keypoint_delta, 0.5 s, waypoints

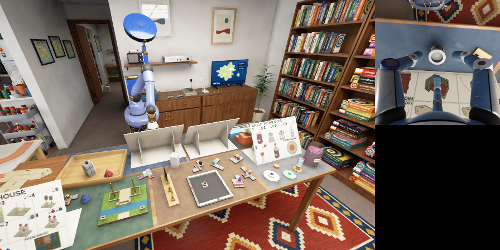R -307 728 1164, -1 100 0, 99 1 -16, 68, tips 0 -42 147, 36 21 146, -36 21 147. Base. Camera 801, -1 47 88, 100 2 0

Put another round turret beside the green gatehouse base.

R500506500498501500507500499t500500500i500500500m500500500 B500500500
